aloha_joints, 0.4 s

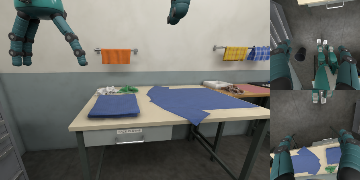R joints 100 55 -53 111 112 -108 -6, 355 -110 1149, 0 0 -100, 0 100 0, 126, tips 0 -75 146, 12 74 147, -12 74 147. L joints 88 63 -55 98 -81 105 -34, 458 217 1087, 0 0 -100, 0 -100 0, 126, tips 0 75 145, 12 -74 147, -12 -74 147. Torso joints 486. Base. Head 3 16. Camera 201 6 1091, 96 5 -28, 5 -100 0
[1.541, 1.095, -0.965, 1.707, -1.421, 1.838, -0.593, 1.00, 0.000, 0.075, 0.145, 0.012, -0.074, 0.147, -0.012, -0.074, 0.147, 1.744, 0.953, -0.923, 1.946, 1.948, -1.883, -0.105, 1.00, 0.000, -0.075, 0.146, 0.012, 0.074, 0.147, -0.012, 0.074, 0.147, 0.486, 0.000, 0.000, 0.000, 0.054, 0.282]

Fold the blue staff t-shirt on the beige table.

[1.544, 1.093, -0.965, 1.707, -1.421, 1.839, -0.590, 1.00, 0.000, 0.075, 0.145, 0.012, -0.074, 0.147, -0.012, -0.074, 0.147, 1.745, 0.955, -0.922, 1.947, 1.949, -1.883, -0.104, 1.00, 0.000, -0.075, 0.146, 0.012, 0.074, 0.147, -0.012, 0.074, 0.147, 0.486, 0.013, -0.025, 0.006, 0.054, 0.282]
